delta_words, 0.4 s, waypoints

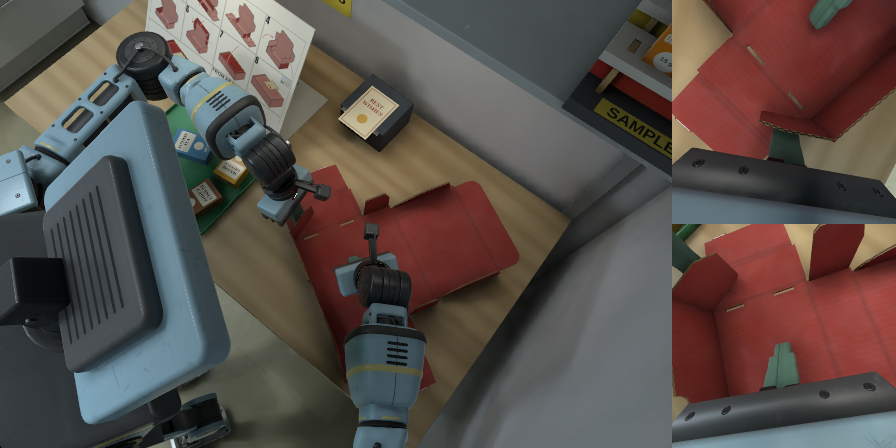R 62 985 304, -18 86 48, 95 2 31, 0. L -53 976 394, 21 97 -13, -53 0 -84, 0. Base. Camera 1003, 2 93 37, 100 -3 0

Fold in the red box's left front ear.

R left 3 down 12 near 1 tipnear 1 tipleft 1 L right 25 down 1 near 42 tipnear 4 ccw 14 tipleft 6 B500500500
